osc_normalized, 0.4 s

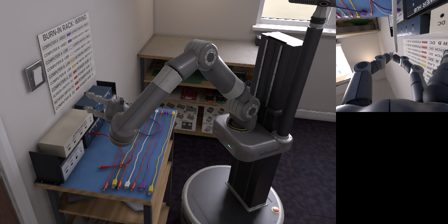R 613 -136 187, -16 -97 -16, 96 -19 19, 2, tips 0 -15 175, 30 127 155, 0 10 178, -30 126 156. Base. Camera 811 856 756, -34 -78 -52, -92 38 3

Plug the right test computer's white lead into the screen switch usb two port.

[-0.013, 0.156, -0.020, 0.419, 0.029, 0.596, 1.00, 0.000, 0.000, 0.000, 0.000, 0.000, 0.000, 0.000, 0.000, 0.000, 0.000, 0.000, 0.000, 0.000, 0.000, 0.000]
